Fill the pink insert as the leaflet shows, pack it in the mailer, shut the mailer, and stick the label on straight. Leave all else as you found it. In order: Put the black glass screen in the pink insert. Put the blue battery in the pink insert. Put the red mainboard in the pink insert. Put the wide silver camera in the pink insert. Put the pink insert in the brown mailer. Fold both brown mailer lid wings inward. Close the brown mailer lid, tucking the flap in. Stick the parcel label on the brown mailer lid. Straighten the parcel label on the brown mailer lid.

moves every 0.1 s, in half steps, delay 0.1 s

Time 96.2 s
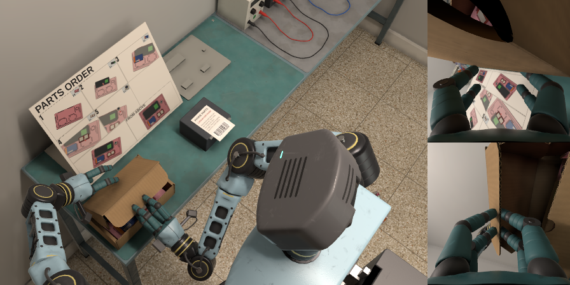C559 R468780369426475563481597516000t519491630i519505630m481504630r481490630e536745386 L438790390549565559428568485066t518542631i519459631m481459631r481541631e445724296

R499504504t500507497i500488494m500488493r500511495
R499508504499500497500t500500499i500500499m500499500r500500499
R497512503497500497500t500498500i500502500m500502500r500498500e512510502 Lt501493500
R497514503t500496500i500504500m500504500r500496500e518514502
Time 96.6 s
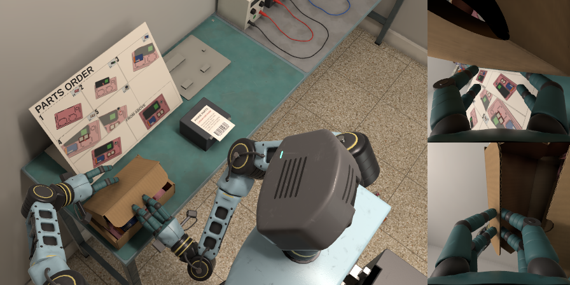C559 R467781369426476563482597516001t519489630i519507630m481506631r481488630e537746386 L438790390549565559428568485065t519541631i519459631m481459631r481541631e445724296

R497514503497500497500t500489500i500514500m500516499r500490500e518516502
R499512504497500497500t500486500i500516500m500518499r500487500e516512501
R499512502496498494500t500486500m500514500r500487500e515510501 Lt501495500
R499512502496498494500t500490500i500507500r500491500e516510503
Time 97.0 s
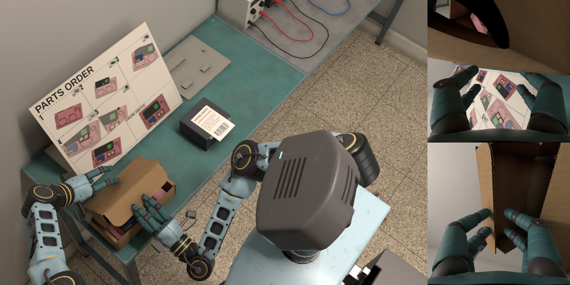C559 R467783369426478563483598514030t519474630i519520630m481521630r481474631e540748386 L438790390549565559428568485064t519540631i519459631m481459631r481541631e445724296

R499512502494500492500t500497500i500499500m500499500r500498500e518510504 Lt501496500
R499512502492500491500t500508499i500490498m500491498r500511498e517510506
R499514502491500489500t500510499r500514498e516508508 Lt500497500
R499514502491500489500e516508508
